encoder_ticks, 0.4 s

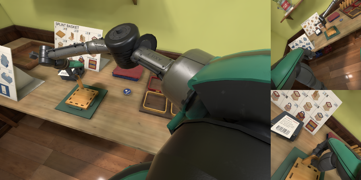R joints 92 12 -111 50 65 -80 105, 659 -172 132, 1 -1 -100, 51 -86 2, 3, tips 15 37 124, 24 55 125, 7 55 125, -10 43 56, -22 42 51. L joints -14 94 58 86 119 -103 -37, 361 457 487, 0 1 -100, -66 75 1, 96, tips 15 12 123, 21 -106 124, 4 -106 125, -13 -107 122, -28 -104 102. Torso joints 311. Base. Head -44 45. Camera 85 -56 566, 47 -49 -73, -69 -72 4
3097,2181,784,2618,2782,1140,3246,3,15,37,124,24,55,125,7,55,125,-10,43,56,-22,42,51,1892,3114,2706,3032,3402,874,1632,96,15,12,123,21,-106,124,4,-106,125,-13,-107,122,-28,-104,102,311,0,0,2048,1549,2555

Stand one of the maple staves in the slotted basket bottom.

3084,2174,781,2608,2771,1149,3254,0,17,53,118,22,47,122,6,46,121,-10,43,55,-21,41,52,1892,3113,2706,3032,3402,874,1632,96,15,12,123,21,-106,124,4,-106,125,-13,-107,122,-28,-104,102,311,0,0,2048,1549,2555
